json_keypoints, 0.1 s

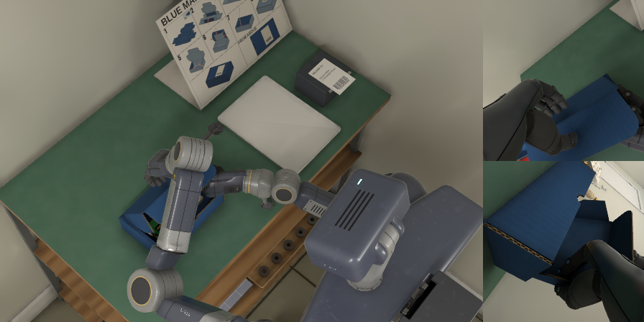R 560 -105 116, 99 -10 -8, 11 99 1, 0, tips 14 36 123, 23 48 125, 6 50 119, -10 43 55, -22 41 51. L 537 -10 194, -15 -1 -99, -99 -5 15, 41, tips 15 -18 124, 21 -75 125, 4 -75 125, -12 -76 122, -27 -78 109. Base. Camera -93 506 1604, 33 -40 -85, -75 -66 2
{"right": {"points": [440.9, -92.8, 125.6, 558.8, -115.4, 115.7, 560.9, -95.5, 115.9], "thumb": [13.9, 36.2, 123.1], "index": [22.7, 48.2, 124.9], "middle": [5.6, 50.1, 119.0], "ring": [-10.1, 43.0, 55.2], "little": [-21.9, 41.5, 50.5]}, "left": {"points": [554.9, -8.4, 312.9, 506.8, -11.3, 198.8, 567.5, -8.0, 189.7], "thumb": [15.1, -18.5, 124.5], "index": [20.9, -75.2, 125.0], "middle": [3.9, -74.8, 125.3], "ring": [-12.2, -76.0, 122.0], "little": [-27.4, -77.8, 109.4]}, "base": [0.0, 0.0, 0.000]}

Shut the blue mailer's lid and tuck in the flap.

{"right": {"points": [441.6, -92.9, 122.1, 559.5, -115.2, 111.1, 561.5, -95.3, 111.2], "thumb": [24.7, 61.3, 112.0], "index": [18.2, 31.8, 116.6], "middle": [5.5, 48.4, 118.1], "ring": [-10.1, 42.6, 55.6], "little": [-21.3, 41.3, 50.7]}, "left": {"points": [543.5, -10.6, 303.5, 496.1, -13.5, 189.1, 557.1, -10.3, 180.3], "thumb": [15.0, -18.6, 124.5], "middle": [4.0, -74.6, 124.7], "ring": [-12.2, -76.1, 122.0]}, "base": [0.0, 0.1, 0.000]}
